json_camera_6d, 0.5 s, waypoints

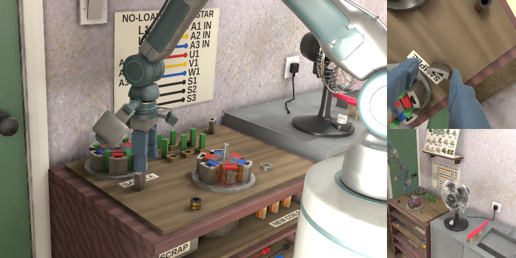R -131 92 1258, -7 94 34, -28 31 -91, 60. Camera 604, 6 -94 -34
{"arm": {"position": [-0.131, 0.092, 1.258], "rotation": [0.958, 0.156, -0.239, -0.278, 0.311, -0.909], "gripper": 0.060}}

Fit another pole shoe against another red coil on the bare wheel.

{"arm": {"position": [-0.131, 0.122, 1.272], "rotation": [0.959, 0.148, -0.242, -0.277, 0.308, -0.910], "gripper": 0.060}}
